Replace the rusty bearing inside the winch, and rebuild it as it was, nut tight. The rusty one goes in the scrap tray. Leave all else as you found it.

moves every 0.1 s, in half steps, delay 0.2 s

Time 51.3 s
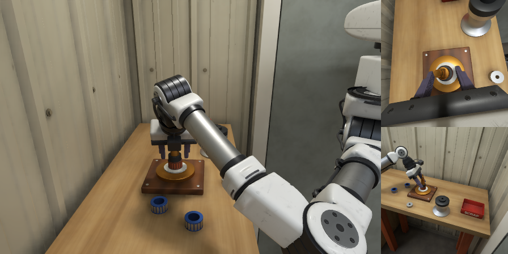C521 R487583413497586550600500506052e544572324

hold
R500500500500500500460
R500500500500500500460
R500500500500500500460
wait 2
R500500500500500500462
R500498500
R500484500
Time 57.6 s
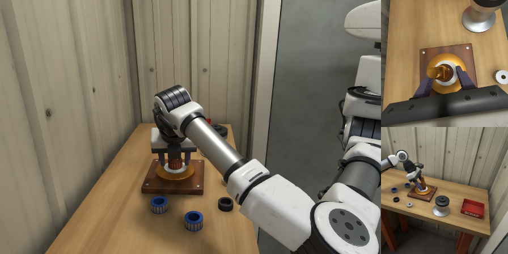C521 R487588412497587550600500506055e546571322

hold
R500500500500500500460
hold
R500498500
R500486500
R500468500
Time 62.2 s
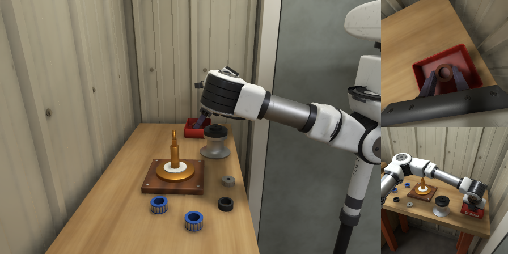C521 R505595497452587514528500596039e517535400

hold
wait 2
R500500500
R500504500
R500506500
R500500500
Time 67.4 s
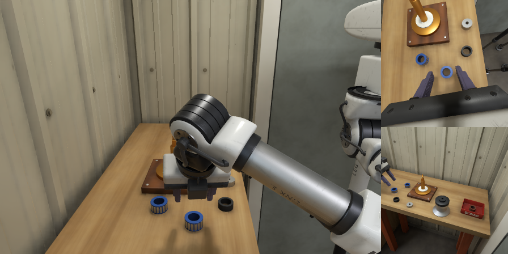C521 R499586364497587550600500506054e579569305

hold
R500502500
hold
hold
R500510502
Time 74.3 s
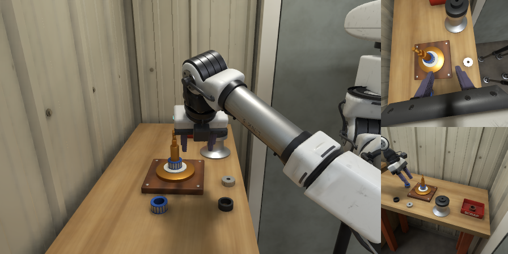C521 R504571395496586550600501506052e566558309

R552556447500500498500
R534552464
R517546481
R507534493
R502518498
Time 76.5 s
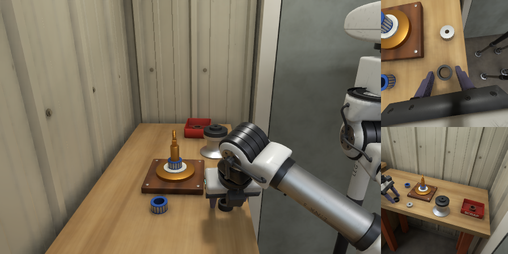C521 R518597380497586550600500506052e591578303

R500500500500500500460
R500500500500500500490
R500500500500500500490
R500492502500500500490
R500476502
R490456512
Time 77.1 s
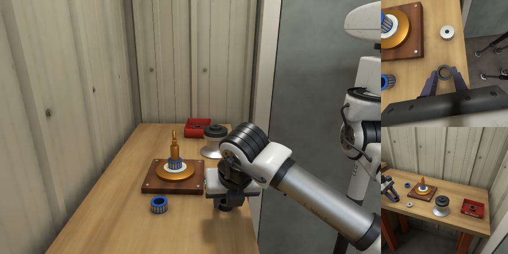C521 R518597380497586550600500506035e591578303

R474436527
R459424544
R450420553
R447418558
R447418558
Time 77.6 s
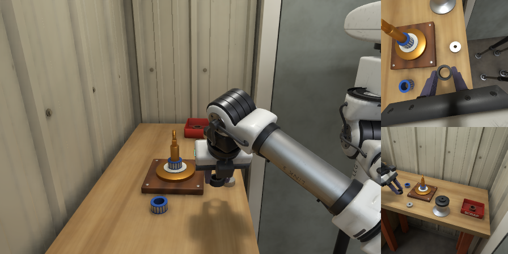C521 R510580388497587550600500506035e576565305

R447418556
R447418556
R447422558
R447428558
R452454551
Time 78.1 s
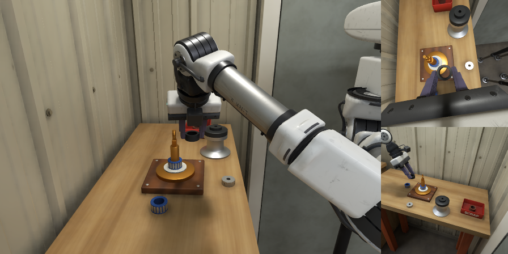C521 R496559403498587550600499506035e555547316

R460492541
R472536525
R486572511
R494584503
R498574500
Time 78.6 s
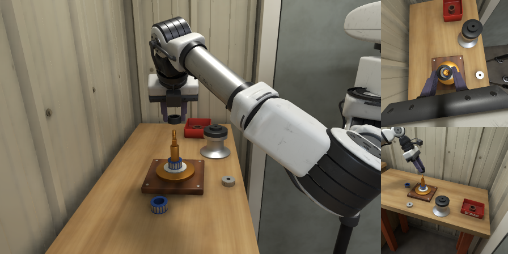C521 R487560412497587550600500506035e546546323

R500558498
R502546498
R500544498
R500556500
R498550500
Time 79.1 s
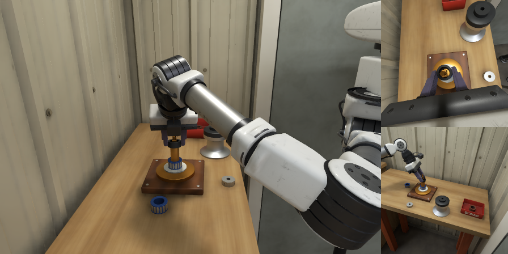C521 R487576412497587550600500506035e547554321

R498534500
R498514500
hold
hold
R498502500498500500520
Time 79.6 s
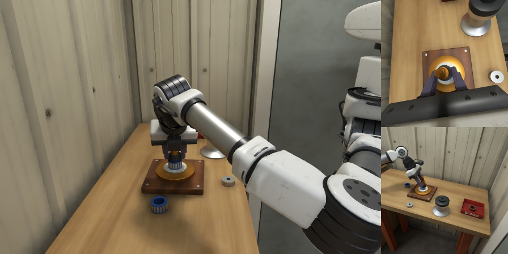C521 R487583412497586550600500506034e548558320

hold
R498500500
R500496500500500500500
R500482500
R500466500
R500444500
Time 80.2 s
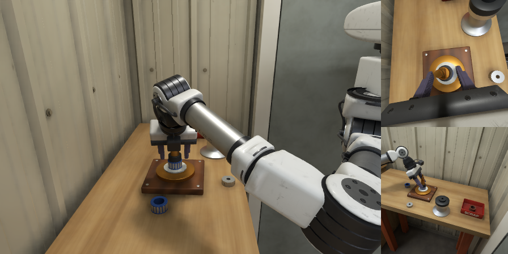C521 R487582412497587550600500506054e548557320

R501430496
R497446484
R492476467
R486510442
R483534422
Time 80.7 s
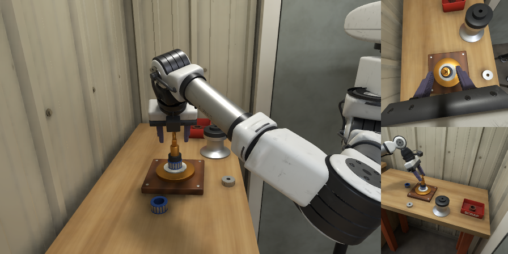C521 R486569410497587550600500506054e548551321

R479548410
R478552406
R481550412
R485546421
R489546447
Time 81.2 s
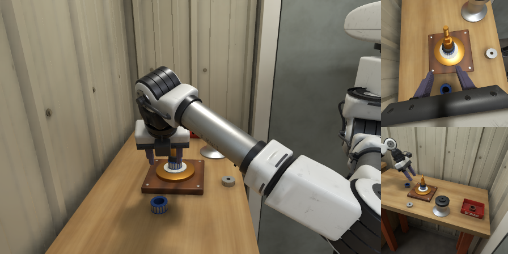C521 R481579388497586550600500506054e556560314

R493544473
R496532490
R500518498
hold
hold
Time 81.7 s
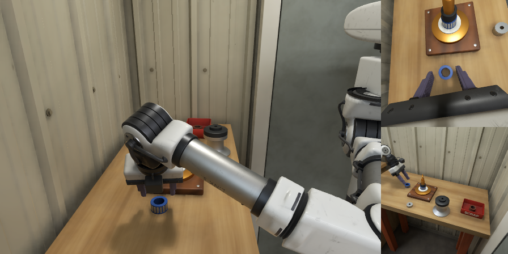C521 R479590379497586550600500505054e559566313

hold
R500510502
R501520504
R501530504
R502532502
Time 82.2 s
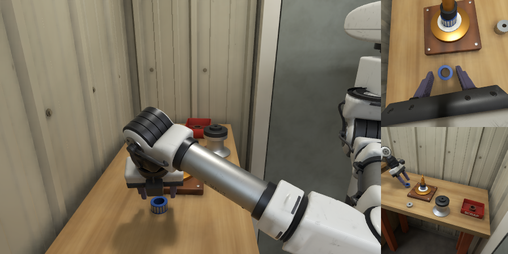C521 R479592379497587550600500506054e559567313

R500522500
R500512500
R500506500
hold
hold
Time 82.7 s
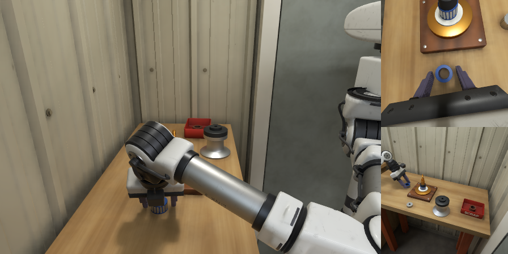C521 R479597380497587550600500506054e560570312

hold
R500500500500500500460
R500500500500500500460
R500500500500500500460
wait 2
R500500500500500500461
hold
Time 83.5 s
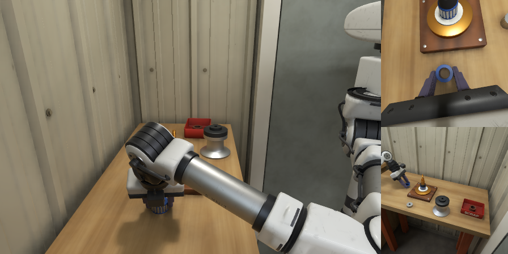C521 R479597379497587550600500506039e560570312

hold
R500492500
R500476502
R502454514
R507432531
R510416549
R514410560
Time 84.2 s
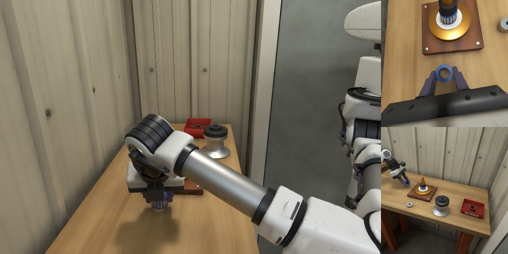C521 R480590381497587550600500506039e558565313

R515410564
R515410566
R513410565e472440525
R513410565e472436529
R515424562
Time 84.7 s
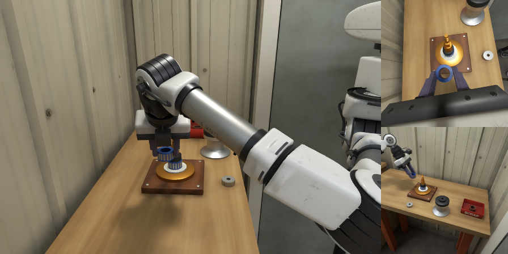C521 R483567397497587549600500506039e551549319

R514448560
R510488547
R505536530
R502570514
R501584504
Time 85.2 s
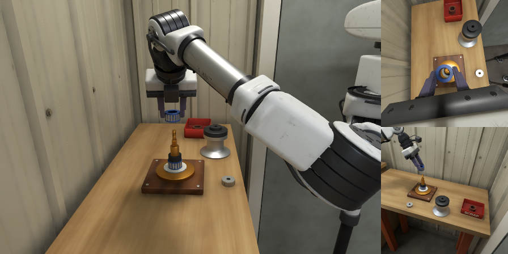C521 R487553411497587549600500506039e546541324

R500574500
R500554498
R500542498
R500540498
R498536500
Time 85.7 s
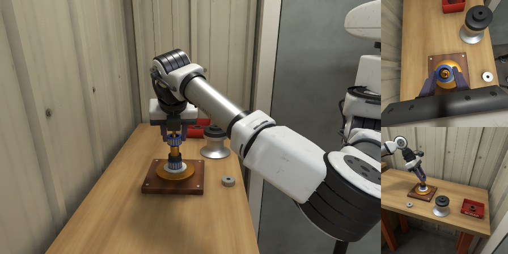C521 R487571413497587550600500506039e547551321

R498524500
R498514502
hold
hold
R500506502500500500540
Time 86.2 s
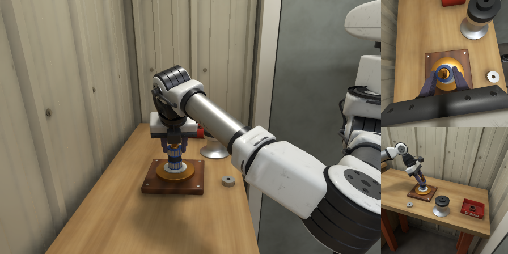C521 R487578413497587550600500506038e547555320

R500504502500500500540
R500504502498500500540
R498498500498500500540
R500482500500500500539
R500468500
R505452505498496500500
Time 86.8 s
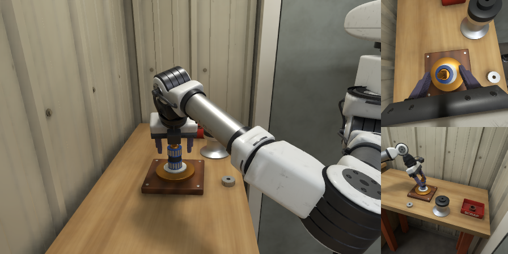C521 R487578413497587549600500506078e547554321

R510442512496490499500
R523454530489474498500
R537476549483456497500
R552494566476440492500
R562502577474430488500e480394562
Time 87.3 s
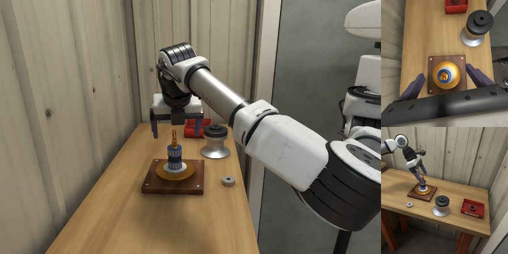C521 R489567416493589546599500515100e547545322

R567506582475426484500e448434586
R565506582476424480500e421480599
R564506580480424475500e417498609
R562504579483426474500e432496611
R554504568488436478500e451498594
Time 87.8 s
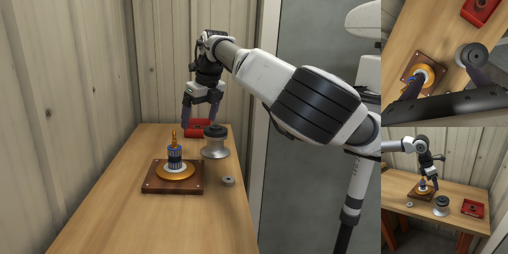C521 R507567438486598512566500575100e533525347

R544508553493450481500e469496568
R528520532496468489500e484500537
R513528514499484494500e492506514
R505526503
R500516502
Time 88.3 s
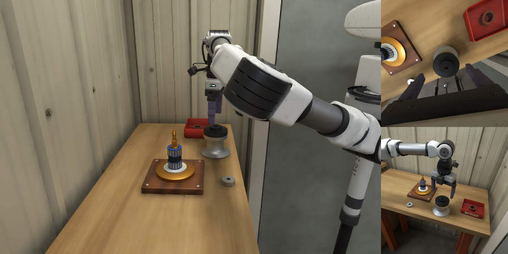C521 R519571451499600499526501597100e525525362

R500508500
hold
hold
hold
R498510500
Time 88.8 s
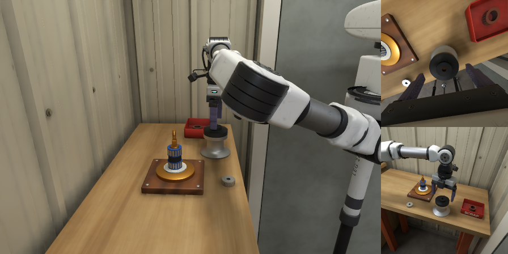C521 R519574452500600500525500597100e525525362

R498524498
R500540498
R500550498
R498548498
R500540500
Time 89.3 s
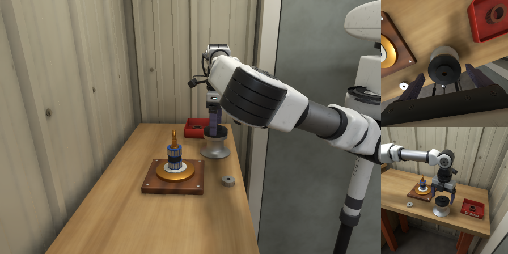C521 R519581451500600500525500597100e524529361

R500526500
R500514500
hold
hold
hold
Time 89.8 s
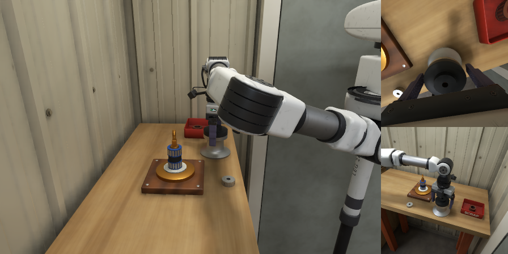C521 R519588451500600500525500597100e523531361

R500500500500500500460
R500500500500500500460
R500500500500500500460
R500500500500500500460
R500500500500500500460
R500500500500500500490
R500494500500500500490
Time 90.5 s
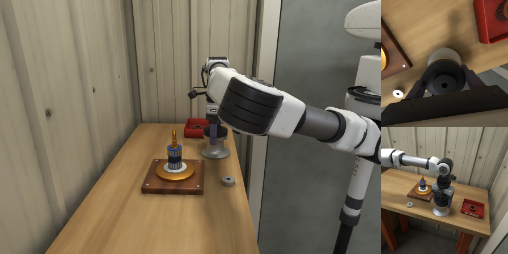C521 R519588451500600500525500597079e523531361

R500482500500500500490
R497460496
R492434487
R477416471
R463416451
R453422439
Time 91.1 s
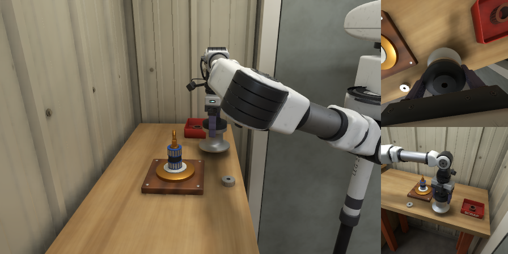C521 R516576448500600500525500597079e526527359

R450426435
R450426435e519492470
R450426435e518492475
R450428435e519486481
R450428433
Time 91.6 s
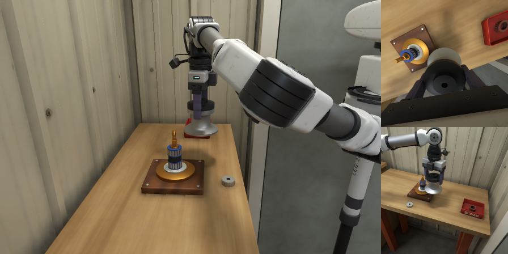C521 R504558433500600500525500597079e531524351

R451432437
R453442441
R461470450
R469504459
R479538473
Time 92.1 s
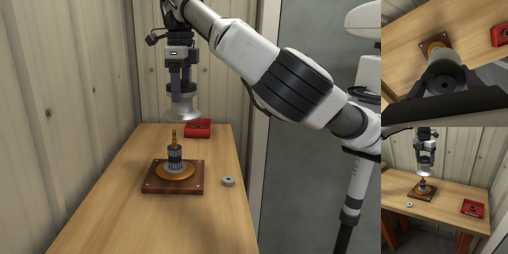C521 R491542417500600500525500597079e535520347

R489564486
R495574495
R500570498
R500558500
R500548500
